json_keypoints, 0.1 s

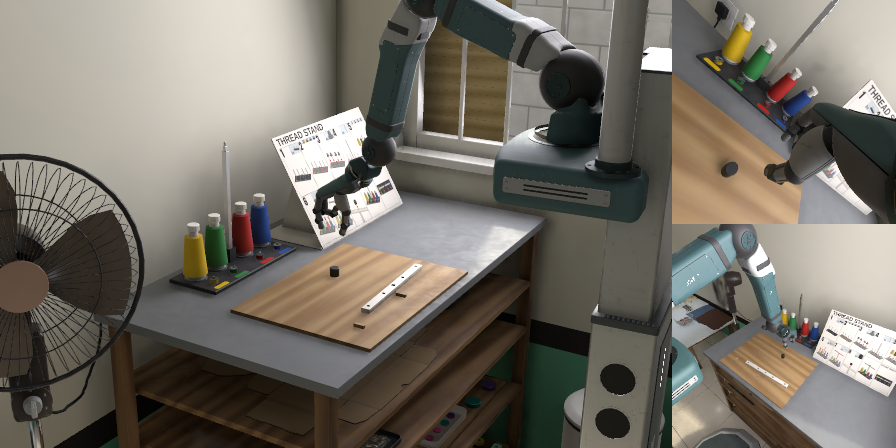R 601 -104 114, 3 -5 -100, 99 -15 4, 27, tips 15 20 125, 15 79 126, 6 44 74. Base. Camera -328 1674 846, 43 -84 -34, -89 -46 0
{"arm": {"points": [597.5, -98.1, 233.8, 577.5, -100.8, 113.2, 624.1, -108.0, 114.9], "thumb": [15.0, 19.5, 124.7], "index": [14.8, 79.4, 125.8], "middle": [6.1, 43.9, 74.2]}, "base": [0.0, 0.0, 0.000]}

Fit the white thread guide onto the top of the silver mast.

{"arm": {"points": [549.3, -83.8, 218.8, 532.9, -89.7, 98.6, 570.0, -94.1, 99.5], "thumb": [15.0, 24.0, 124.7], "index": [15.3, 69.8, 125.2], "middle": [6.1, 43.9, 74.8]}, "base": [0.1, 0.0, 0.000]}
